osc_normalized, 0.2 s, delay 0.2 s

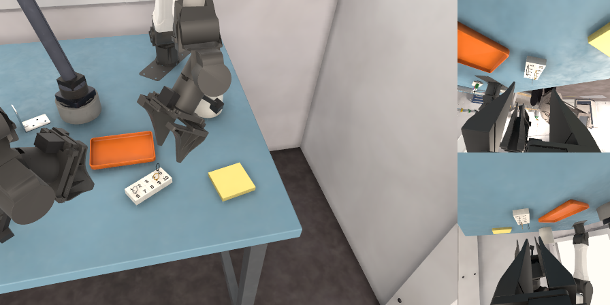R 236 -222 93, 14 78 -60, -98 18 0, 17. L 312 -59 74, -22 -63 -74, 94 -33 0, 60. Camera 633 -490 622, -28 63 -72, 89 45 4

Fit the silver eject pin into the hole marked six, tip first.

[0.000, 0.000, 0.000, 0.000, 0.000, 0.000, 0.54, -0.002, 0.010, 0.009, 0.003, 0.002, -0.001, -0.61]
